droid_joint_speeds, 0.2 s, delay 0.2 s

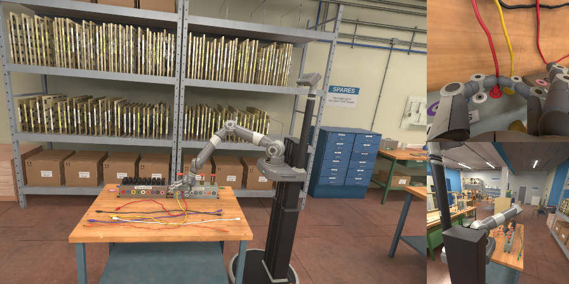R joints 41 71 42 93 99 -31 -118, 727 -101 59, 38 1 -93, 93 -3 38, 0, tips 0 -13 159, 30 105 171, 0 9 162, -30 105 171. Torso joints 978. Base. Camera 830 1588 925, -18 -95 -24, -98 16 8

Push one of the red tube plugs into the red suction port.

[-0.04, -0.01, -0.01, 0.01, -0.02, -0.01, 0.06, 1.00, 0.000, 0.006, -0.004, 0.000, 0.000, 0.000, 0.000, -0.008, -0.009, 0.000, 0.000, 0.000, 0.000, 0.000, 0.000, 0.00]
